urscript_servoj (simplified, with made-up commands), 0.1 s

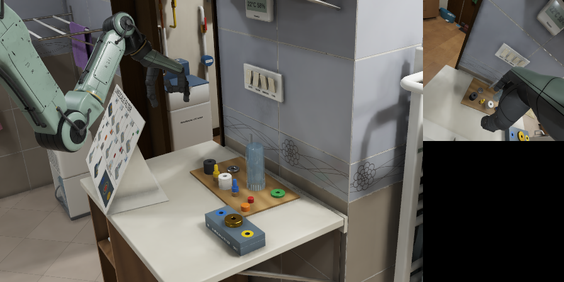R joints -36 19 110 -27 -101 36, 572 264 287, -1 0 -100, 98 -20 -1, 49, tips 19 12 149, 19 108 150, 8 52 90, -14 48 80. Torso joints 838. Base. Camera 6 -1056 753, 43 81 -39, 87 -49 -7
servoj([-0.6287, 0.3326, 1.9244, -0.4643, -1.7696, 0.6238])
rq_move(146)
set_thumb([0.019, 0.012, 0.149])
set_index([0.019, 0.108, 0.150])
set_middle([0.008, 0.052, 0.090])
set_ring([-0.014, 0.048, 0.080])
set_torso([0.838])
set_base([0.000, 0.000, 0.0000])

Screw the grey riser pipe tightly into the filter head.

servoj([-0.5251, 0.3088, 1.9195, -0.4292, -1.7157, 0.5781])
rq_move(174)
set_thumb([0.019, 0.021, 0.149])
set_index([0.019, 0.098, 0.150])
set_middle([0.008, 0.053, 0.089])
